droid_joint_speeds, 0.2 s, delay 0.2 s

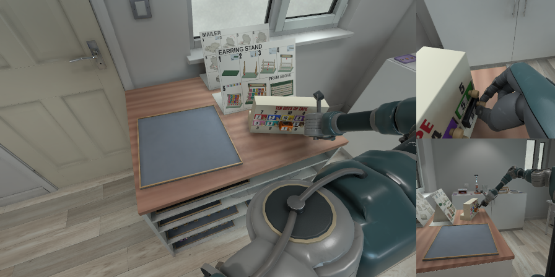R joints 67 119 -115 96 -152 54 -2, 108 -775 887, 39 -52 -76, -80 -60 0, 0, tips 16 38 123, 16 57 124, 7 45 63, -10 43 56, -22 42 50. Torso joints 706. Base. Head -50 48. Camera 101 -68 1426, 43 -51 -74, -77 -64 0

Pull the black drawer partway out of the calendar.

[-0.01, 0.04, -0.02, 0.07, -0.04, 0.02, 0.04, 0.99, 0.000, 0.000, 0.000, 0.000, 0.000, 0.000, 0.000, 0.000, 0.000, 0.000, 0.000, 0.000, 0.000, 0.000, 0.000, 0.000, 0.000, 0.000, 0.00, 0.00, 0.00]
